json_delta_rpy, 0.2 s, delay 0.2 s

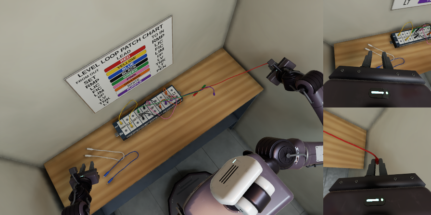R 360 -579 346, 61 -44 -66, 11 -77 62, 10. L 497 384 237, 67 -24 -70, -34 -94 0, 29. Base. Camera 140 148 1319, 34 -17 -93, -57 -82 -5

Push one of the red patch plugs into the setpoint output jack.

{"right": {"position": {"x": -1.3, "y": 1.5, "z": 42.9}, "rotation": {"roll": 9.2, "pitch": -8.8, "yaw": -3.3}, "grip": 0.00}}
